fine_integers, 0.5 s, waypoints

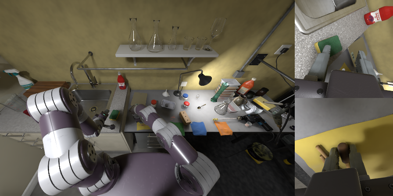R 503 58 817, 7 -23 -97, 100 1 7, 24. L 417 312 1079, 82 12 -57, 52 -58 63, 51. Base. Head 0 48. Camera 21 2 1698, 67 0 -74, 0 -100 0
50309,5844,81726,20664,20616,-1727,2368,41733,31156,107855,22074,12199,12402,5082,0,0,0,-22,8381

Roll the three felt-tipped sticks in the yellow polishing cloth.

50126,5330,84514,20647,20595,-1712,2776,41487,29182,107656,24149,10365,12511,4782,-17,36,0,-28,8379
